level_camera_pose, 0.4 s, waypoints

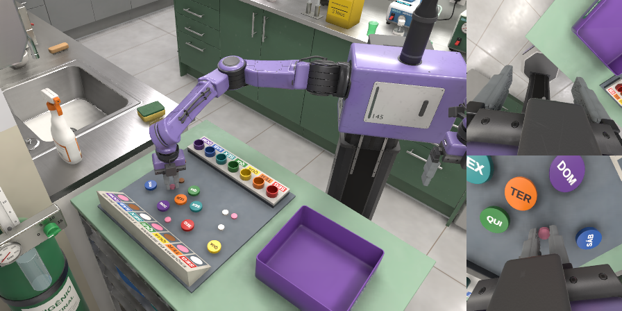R -186 923 883, 0 100 1, -97 0 -26, 18. L 501 639 627, 0 100 0, -98 0 17, 94. Base. Camera 1845, 1 67 74, 100 -1 0
R453731471500600501403500474018 L625660407500600500402500517094 B500500500

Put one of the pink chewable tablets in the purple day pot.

R459719484500600501403500474015
